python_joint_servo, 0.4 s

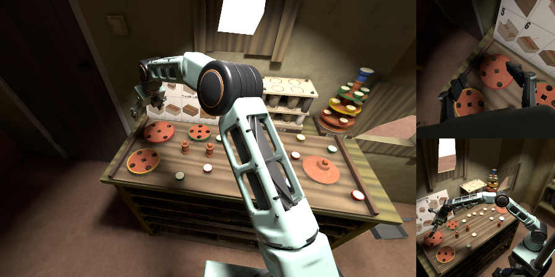R joints -27 52 24 60 -18 41 -4, 619 505 184, 31 39 -87, 78 -63 0, 107. Torso joints 340. Base. Head 8 45. Camera 0 146 678, 70 10 -71, 14 -99 0
arm.servo_j([-0.463, 0.913, 0.417, 1.051, -0.309, 0.718, -0.064])
arm.gripper.move(0.107)
torso.move(0.340)
base.move(0.000, 0.000, 0.000)
head.move(0.136, 0.786)

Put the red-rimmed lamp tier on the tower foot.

arm.servo_j([-0.463, 0.907, 0.421, 1.044, -0.309, 0.731, -0.065])
torso.move(0.297)
head.move(0.137, 0.788)
